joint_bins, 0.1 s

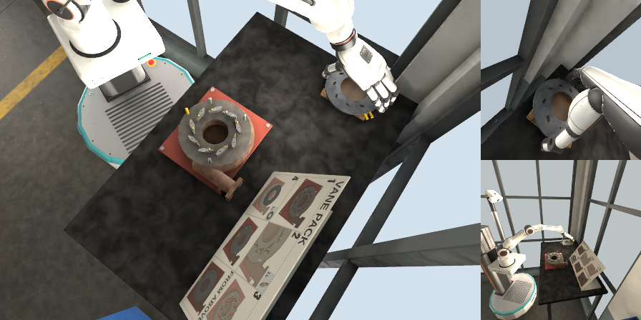R joints -44 53 52 -25 46 9, 681 581 23, 1 0 -100, 86 51 0, 136, tips 22 -21 170, 30 165 164, 6 168 163, -17 166 162, -40 162 135. Torso joints 437. Base. Camera 943 15 881, -27 17 -95, 54 84 0

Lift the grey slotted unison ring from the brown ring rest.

128 128 127 128 129 127 255 129 130 128 128 127 128 128 128 129 128 128 128 128 128 128 128 128 128 128
